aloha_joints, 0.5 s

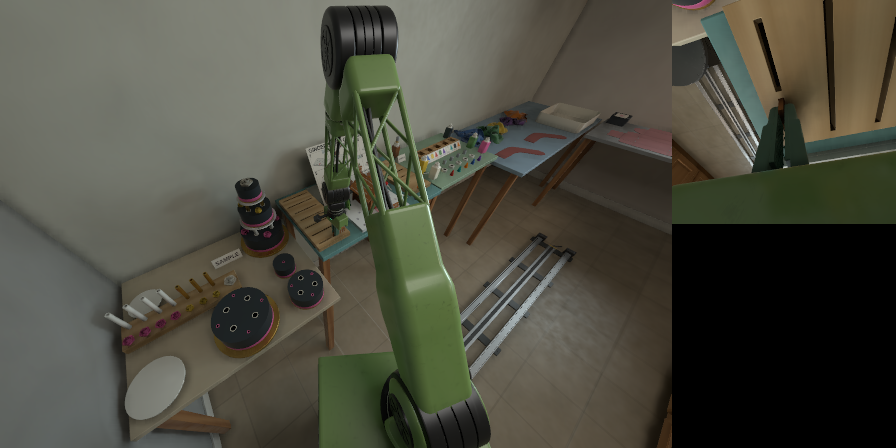R joints -13 43 124 0 12 -109, 694 145 877, 0 0 -100, 85 53 0, 5. Torso joints 710. Base. Camera 21 189 1633, 70 -5 -71, -7 -100 0
[-0.226, 0.758, 2.171, -0.004, 0.213, -1.899, 0.05, 0.710, 0.000, 0.000, 0.000]

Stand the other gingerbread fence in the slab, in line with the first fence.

[-0.226, 0.746, 2.170, -0.004, 0.226, -1.900, 0.00, 0.710, 0.000, 0.000, 0.000]
